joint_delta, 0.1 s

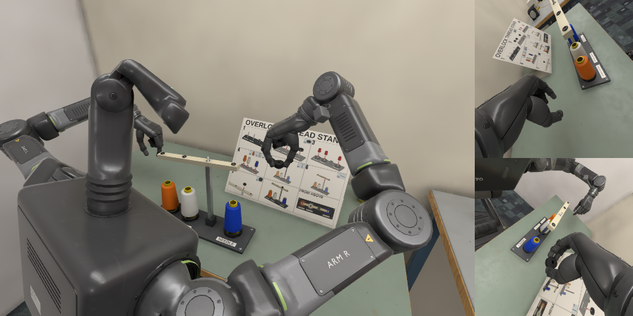R joints 113 27 -61 77 122 -100 -47, 500 -72 1004, 0 0 -100, -37 93 0, 20, tips 15 28 124, 24 63 125, 6 64 125, -10 43 56, -22 42 51. L joints 55 97 -23 106 127 -78 -46, 405 401 908, 0 0 -100, -50 87 0, 17, tips 15 -25 124, 15 -70 126, 6 -43 74, -9 -40 66, -21 -39 59. Torso joints 126. Base. Camera -30 -364 1333, 68 56 -47, 64 -77 1

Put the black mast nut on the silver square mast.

R514440497484534480467485t501514496i499493498m500494498r500500500l500500500 L500500499500500501500499t500501500i500500499m500500500r500500499l500500500 B500500500
